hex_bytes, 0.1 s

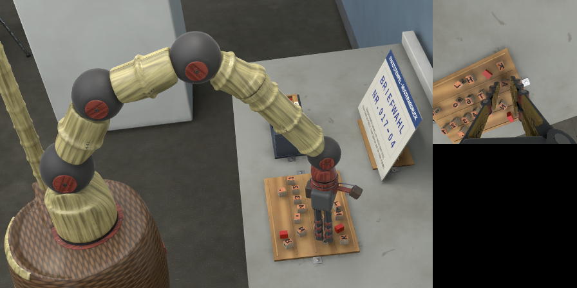R 123 1337 1181, 0 100 0, -35 0 -94, 26. Camera 1385, -8 64 76, 99 13 0

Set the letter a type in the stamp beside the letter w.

7FB800827800800800CD6
